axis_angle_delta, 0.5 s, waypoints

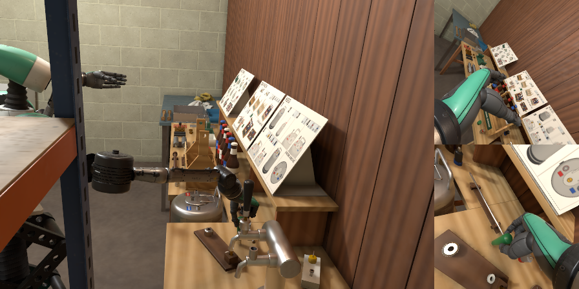R 584 -540 889, 0 -1 -100, 100 -1 0, 11, tips 15 29 124, 15 66 125, 6 45 63, -10 43 56, -22 41 51. L 474 146 1277, 72 -69 -8, -69 -72 2, 96, tips 15 12 123, 21 -106 124, 4 -106 125, -13 -107 122, -28 -104 102. Base. Camera -159 -1253 1494, 62 72 -31, 77 -64 6

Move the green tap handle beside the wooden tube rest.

right position: 0.0 0.0 -0.5; rotation: 0.30 0.93 0.22 0.1; gripper: 0.0; thumb: 0.1 1.4 -0.4; index: 0.2 -1.4 -0.4; middle: 0.0 0.0 0.0; ring: 0.0 0.0 0.0; little: 0.0 0.0 0.0
left position: 0.0 0.0 0.0
